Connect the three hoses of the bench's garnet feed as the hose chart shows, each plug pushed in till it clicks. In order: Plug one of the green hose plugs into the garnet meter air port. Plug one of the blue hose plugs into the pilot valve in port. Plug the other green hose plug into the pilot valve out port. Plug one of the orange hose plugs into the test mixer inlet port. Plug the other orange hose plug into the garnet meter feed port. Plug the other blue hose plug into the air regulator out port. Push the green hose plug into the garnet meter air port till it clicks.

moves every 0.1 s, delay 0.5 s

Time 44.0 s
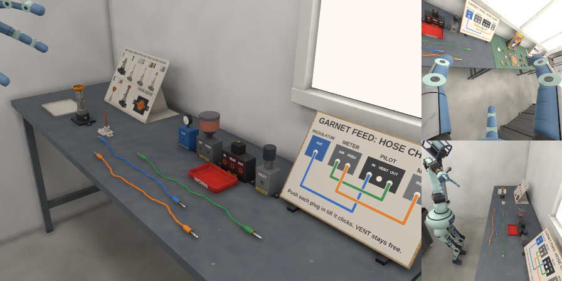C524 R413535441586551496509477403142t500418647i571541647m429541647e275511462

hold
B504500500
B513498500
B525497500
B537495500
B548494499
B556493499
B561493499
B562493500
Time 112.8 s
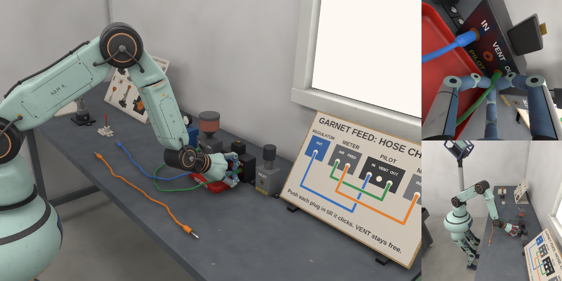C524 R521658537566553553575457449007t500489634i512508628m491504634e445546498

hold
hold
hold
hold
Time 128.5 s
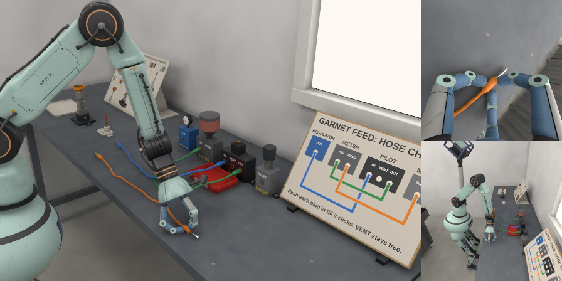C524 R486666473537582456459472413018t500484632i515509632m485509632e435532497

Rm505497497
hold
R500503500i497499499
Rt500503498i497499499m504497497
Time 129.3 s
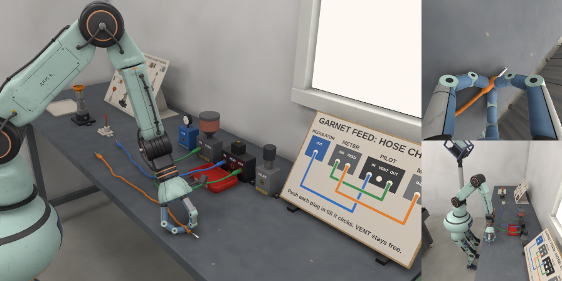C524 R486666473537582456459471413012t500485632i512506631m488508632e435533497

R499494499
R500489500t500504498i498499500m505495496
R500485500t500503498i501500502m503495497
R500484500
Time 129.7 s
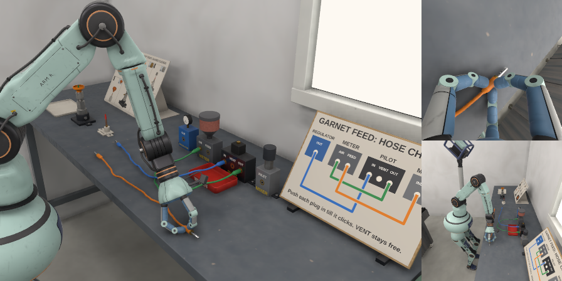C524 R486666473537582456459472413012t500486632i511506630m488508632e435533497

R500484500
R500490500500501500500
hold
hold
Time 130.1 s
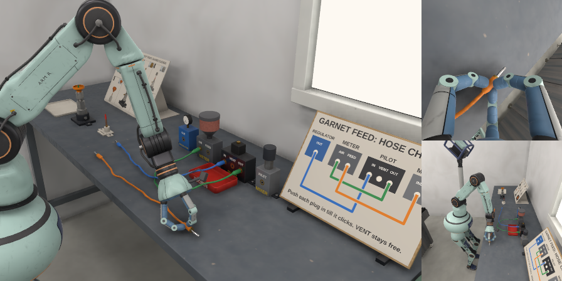C524 R486662473536582456459471413011t500486632i510505630m488508632e432530496

hold
hold
hold
R502494502498497498500t500504497i499500499m504494495
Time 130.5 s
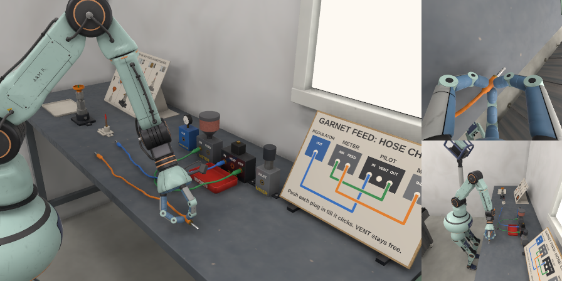C524 R485658473536582455458471414012t500485632i511506631m488508632e429527495

R504487504495494496500t500505497i497499499m506493495
R505479506492491493500
R507473507489489489500
R510470509488486487500t500506496i499499499m506493494
R512470511489484487500t500507496i498498499m507492493
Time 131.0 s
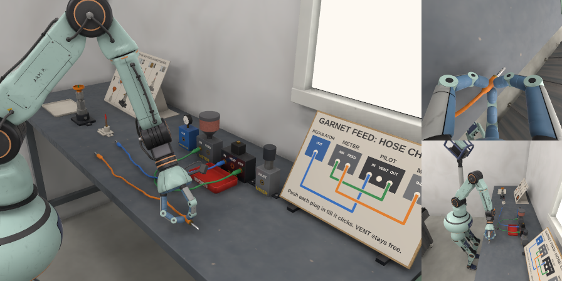C524 R486657473538581455459471413012t500485632i511506631m488508632e429526495

R513472513491483487500t500508495i497498498m508492492
R515476513493482488500m509491491
R517480515495479489500
R519484516496478491500t500508494
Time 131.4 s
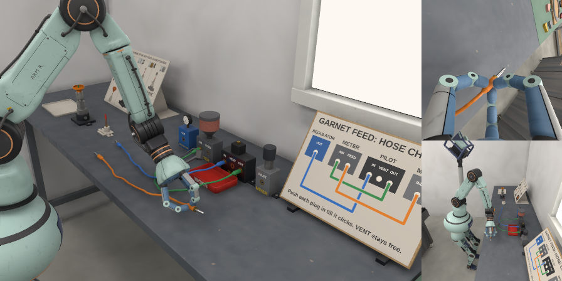C524 R490646476556567452469463412011t500485632i509505631m487507632e423523498

R520488517498477493500i498499500
R522492517499477495500
R522496518500476498500
R523500518500476500500
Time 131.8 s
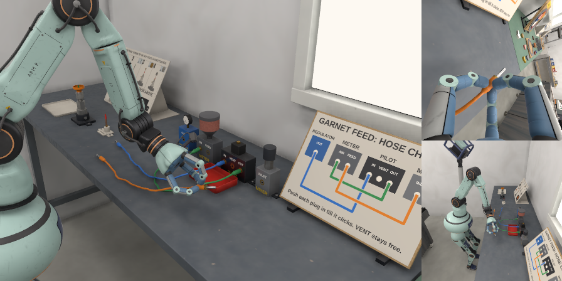C524 R497634482579550464487457411010t500486632i509505630m487507632e420520497

R523504518500476501500i500499500m510490490
R522507517500476503500
R522510517500476506500
R520514516498477508500i500500501
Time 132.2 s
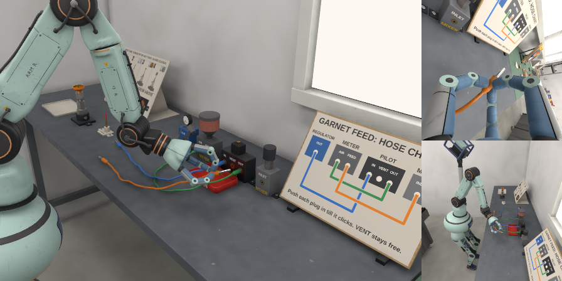C524 R506630491590544493514455412010t500486632i508505630m487507632e422520492

R518520514496479510500
R516526512494481513500
R514530509493484514500
R512533508492487514500i501500502m509490490
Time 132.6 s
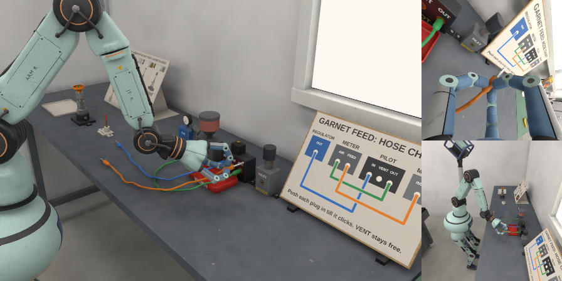C524 R516633500585548524546457423010t500485632i509504630m487507632e428523486

R510531507492490511500
R508527506494492508500
R505520505497495504500
R503512503498498502500m508491492
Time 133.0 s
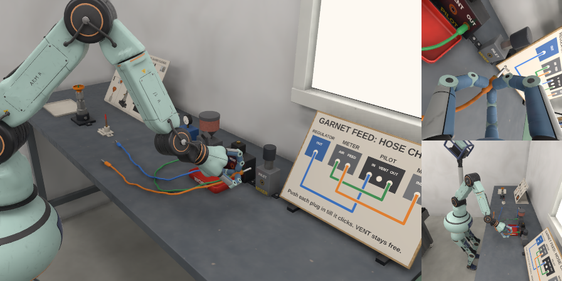C524 R522644506566564541573462443010t500486632i509505630m487507632e436530483

R502506501t500506496i501501501m507493494
R500503501
Rt500507495m507492493
R500500500
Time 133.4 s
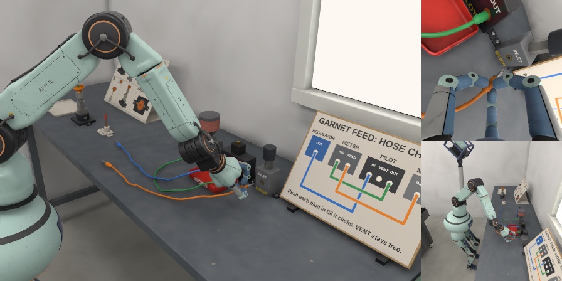C524 R526656509552574542583467455011t500485632i510505631m487507632e443538484

hold
hold
R504499503501499499500
R508499506501498498500
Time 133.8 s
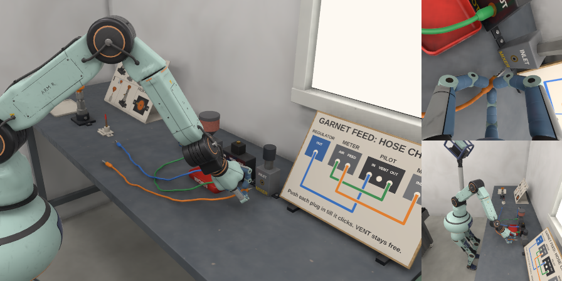C524 R526658510551575541583467455011t500486632i510505631m487507632e444540485

R509499507501497498500
R509499506502497498500
R509500506
R508500506501499499500
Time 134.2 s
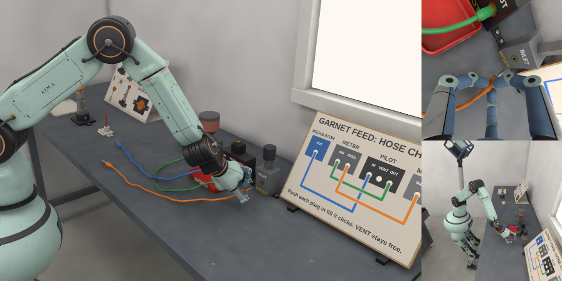C524 R527658510552575542583467456011t500486632i510506632m487507632e444540485

R506499506
R504500504
R503500502
R502500502
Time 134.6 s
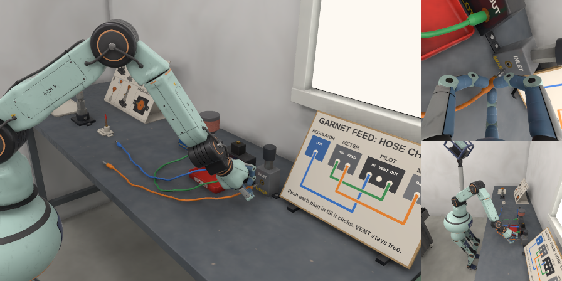C524 R531657513552572545584466458011t500486632i510506632m487507632e446543485

R502500502
R502500502
hold
Rt500505497i497499497m506495495
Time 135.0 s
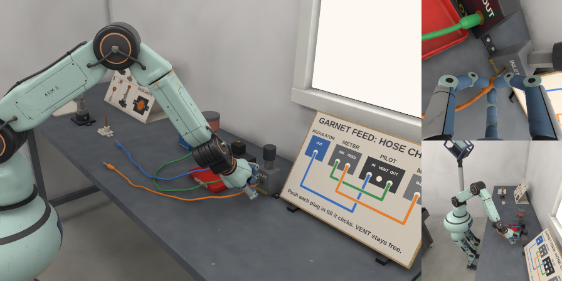C524 R533657515552572546584466458011t500486632i510506632m487507632e447544486

Rt500504498i498499498m505496497
hold
hold
hold
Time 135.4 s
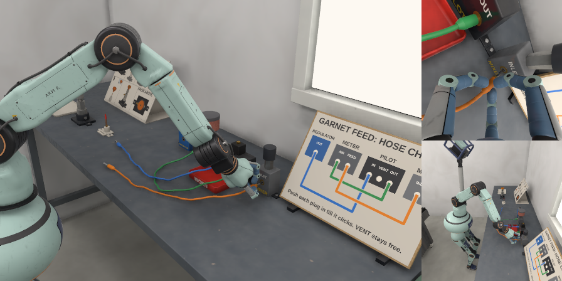C524 R534657515552572546584466458012t500486632i511506632m487507632e447544486

R501500501t500504497i499499499m506495495
R502500501501500499500t500507495i495497496m509492492
R503500502t500509493i493496494m511491490
R504500503t500510493i492496494m513490489
R505500504t500512491i492496495m516488486
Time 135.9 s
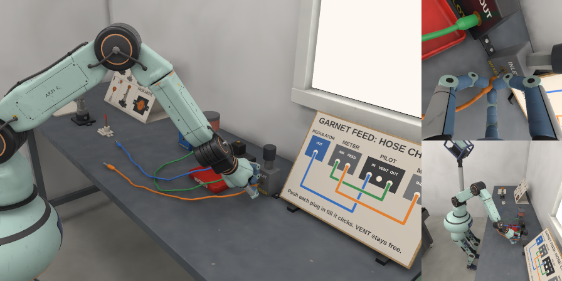C524 R534657515552572546584466458010t500486632i509505630m487508632e447544486

R505499504t500514489i492496495m518487483
R506499505t500516487i493496496m520486480
R507499505t500517486i493496497m522486478
R506500504t500518484m523485476
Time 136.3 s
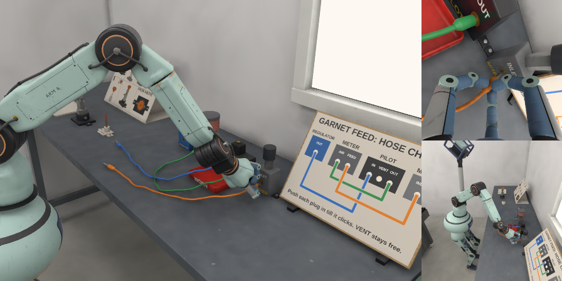C524 R535657516553571546584465458007t500486632i505503626m487508632e447545486

Rt500514489i497498500m518488484
R501499501t500505497i499499501m507496496
R499500499t500499500i501501500m499501500
R498502498503500497500t500496500i503502501m497502500
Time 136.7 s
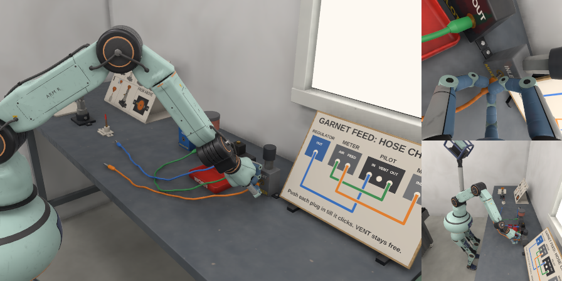C524 R537657518553571546584465458005t500486632i501501623m487507632e448546487

R496503496506501494500t500494500i505503501m495503500
R495504495507502492500t500493500i512506505m494503500
R496504495507502491500t500496500i514508508m497502500
R497503497506502492500t500499500i516509509m500501500
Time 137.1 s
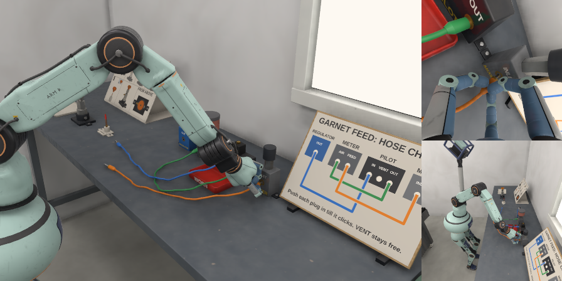C524 R537657518553571546584465458005t500486633i501501623m486507633e448546487

R498502497504502494500i508505505m501500500
R498502497503501496500i502501502
R499501498502500497500
hold
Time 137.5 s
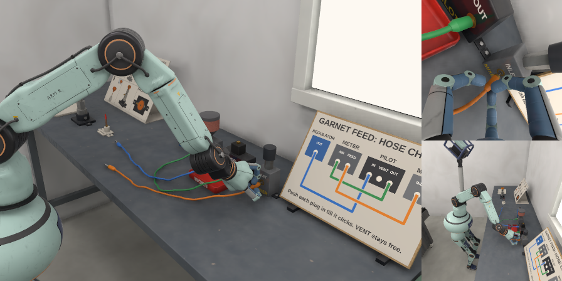C524 R535658516561560552579461453021t500479633i511506627m481510632e449548485

R499500500
hold
hold
hold
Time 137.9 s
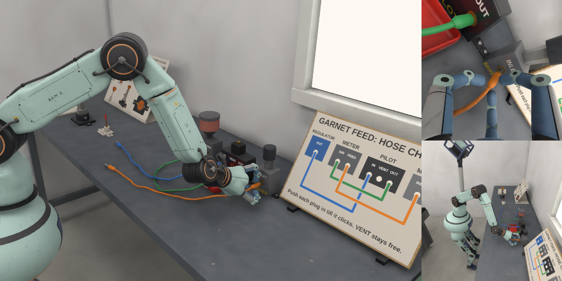C524 R534659515566554553575458450026t500479633i519511633m482511632e450550484

R500501500501501500500t500505500i496498500m504498500
R499502500
R499502501t500505500i496498500m504498500
Rt500504500i499500500m504497500
Rt500504500m504497500
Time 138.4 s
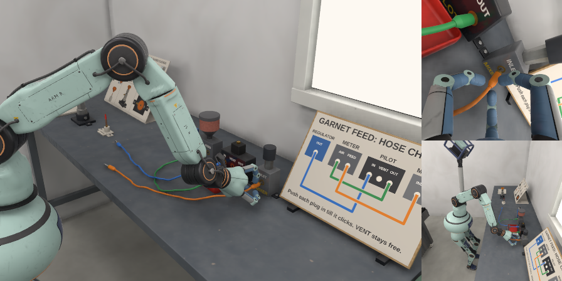C524 R534659515566553553575458450026t500479633i518510633m482511632e450550484

Rt500504500i500499499m504497500
R501500500t500504500m504498500
R501499500t500500499m504498500
R502498500t500499500m504498500
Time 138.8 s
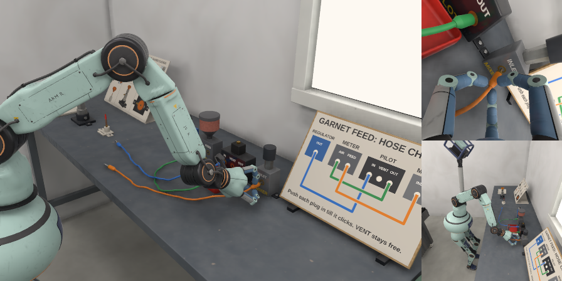C524 R534659516566553553575458449017t500485633i515510633m486508632e451550484

R502498500t500509494i488493492m511494491
R503499501t500516489i480489485m518490483
R504499503t500521483i475486476m523487473
R506500505t500519485i476486479m522488476
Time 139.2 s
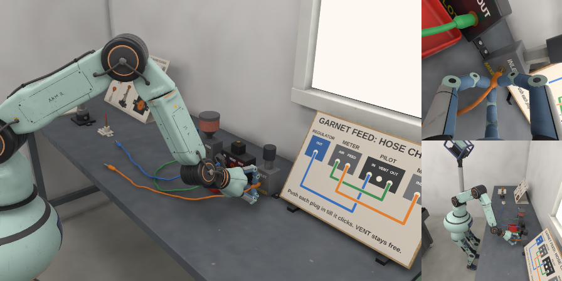C524 R534659516566553553575458449012t500488633i516509633m490506633e451550484

R508500507t500521483i474485476m525486473
R510500508t500523480i473484475m527485469
R512500509t500524479i473484474m528485467
R513500510
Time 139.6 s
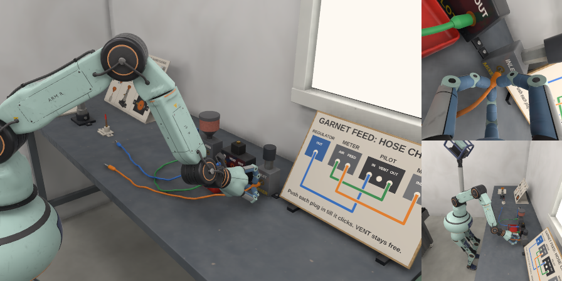C524 R534659516566553553575458449009t500489632i515509631m492504632e451550484

R513500510
R510500508i474485476
hold
R505499504
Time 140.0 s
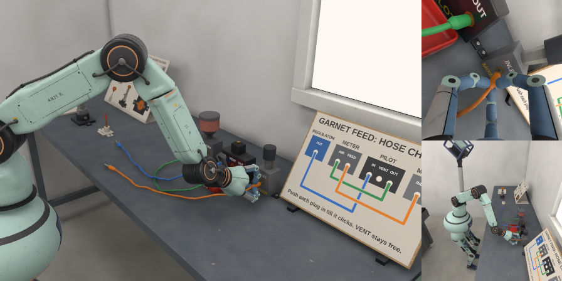C524 R536658517566553553575458449009t500488632i513508629m491504632e451551485

R502499501
R499500499
R498500498
R498500498
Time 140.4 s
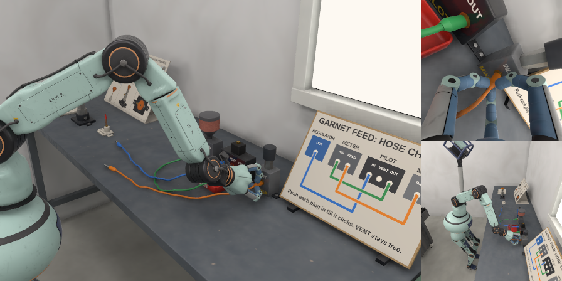C524 R537659518566553553575458449008t500488632i513507628m491504632e451551486

Rt500524478i473484476m529484465
hold
hold
R500500500500500500500t500522479i476486479m527486468
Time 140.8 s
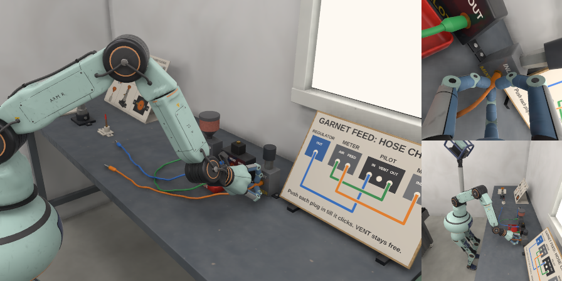C524 R537659518566553553575458449008t500489633i513508628m491504633e451551485

R499499500t500511490i486492492m515493484
R494493497t500495498i500500502m497503496
R485486495t500489500i506504504m490507499
R470478496500496500500t500488500i510505505m489507499
R457477499499492501500t500492501i508504504
R451482507498485503500t500498500m497502501
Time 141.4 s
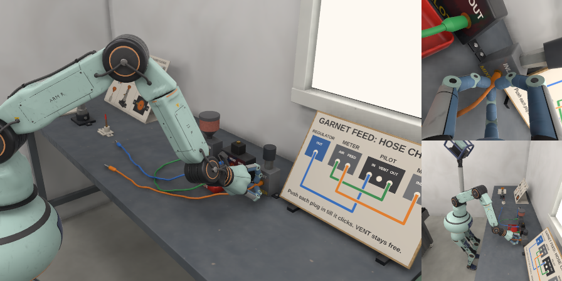C524 R537658517566552553575458449007t500489633i512507628m491504634e451551485

R449489515496480504500m500500501
R450493517496477504500t500501500
R453496517496476503500
R455498516495475503500
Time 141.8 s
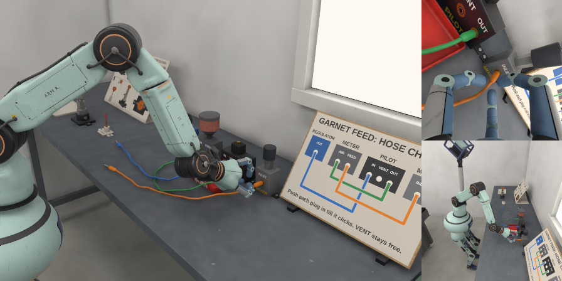C524 R524650516563553557577458453027t500478633i518510632m482511632e444540484

R458498516495475503500
R460498515495476503500
R460499515495476502500
R460499515495476501500
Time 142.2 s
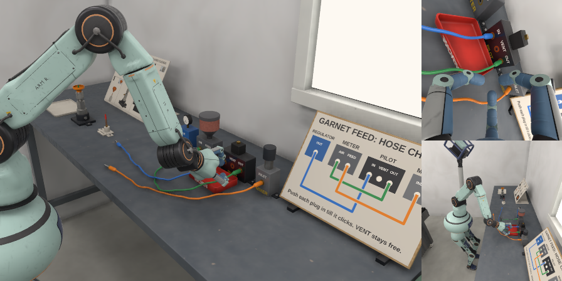C524 R502647523541559570590459482027t500478633i519511633m481511633e438532483

R461499515494476501500
R461500516494476500500
R461500516494476500500
R461500516495476500500
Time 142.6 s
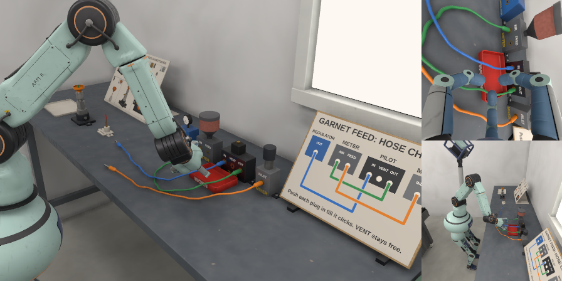C524 R484646530514566574591462517027t500478633i519511633m482511633e434529485

R459501516495476499500
R458501517495476498500
R455501518495476498500
R452502519495477498500
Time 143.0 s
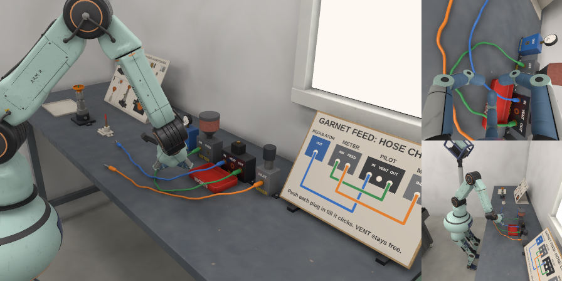C524 R466646537489572569579465550027t500478633i519511633m482511633e430526490

R450503519496478497500
R451507519497480497500
R454511518497484498500
R465517514498491499500
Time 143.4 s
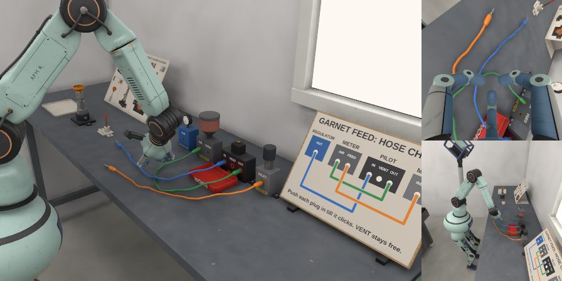C524 R447647544468577555555468577027t500478633i519511633m482511633e424523497

R477520508
R488517504
R496512501
R499507500
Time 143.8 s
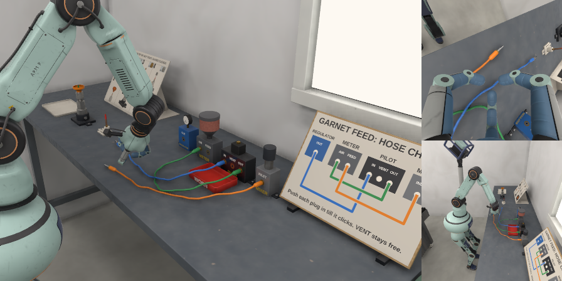C524 R425650552458582539528471591027t500478633i519511633m482511633e418522506

R500503500
R500501500
hold
hold
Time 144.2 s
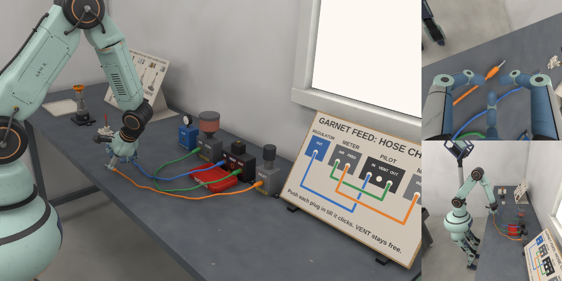C524 R419657554457582538526471592027t500478633i519511633m482511633e419525511

hold
R499502503500499500500
R497504506
R495506510500499500500
R493507512500499500500
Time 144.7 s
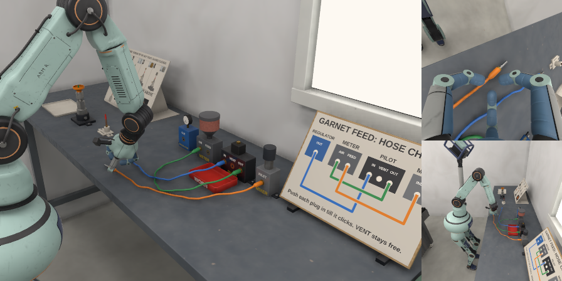C524 R419658554457582538526471592027t500478633i519511633m482511633e420526512

R491508511
R492509508
R494510506
R496511503
R498510501
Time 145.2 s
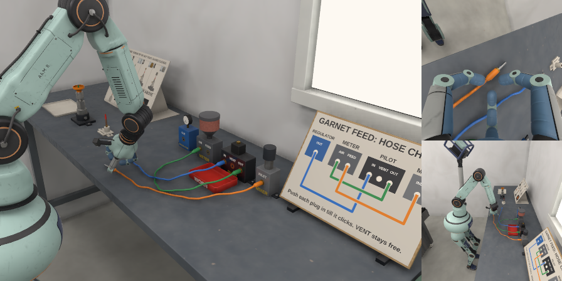C524 R417660557456582537525471592027t500478633i519511633m482511633e420528515

R500508500
R500504500
Rt500504501i495497500m504497500
R501504501t500504501
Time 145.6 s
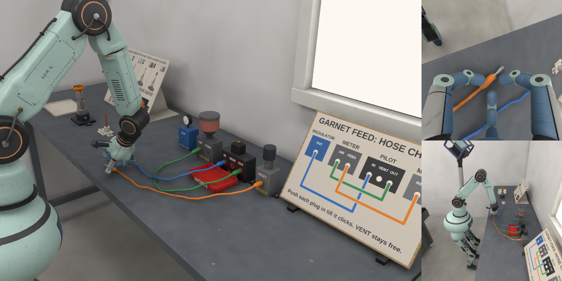C524 R414664561456582537524471593027t500478633i519511633m482511633e421531519

Rm504497500
Rt500504501i495497500m504497500
Rt500504501i495497500m504497500
Rt500504500i499500499m502498500
